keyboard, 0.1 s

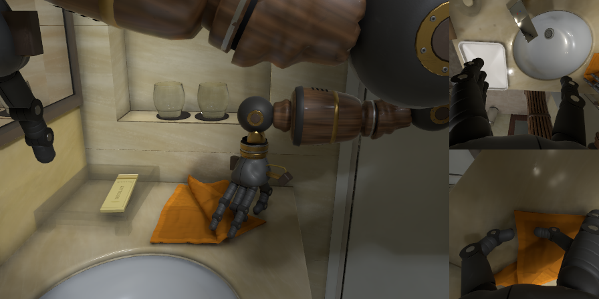R 57 437 782, -3 100 -4, -62 -5 -78, 30, tips 0 -25 128, 23 101 131, 0 23 130, -23 103 129. L -189 132 304, 0 100 0, 9 0 100, 126, tips 0 76 145, 23 -74 147, 0 -74 147, -23 -74 147. Camera 445, 0 33 94, 100 0 0

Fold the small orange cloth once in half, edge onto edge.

R> f2
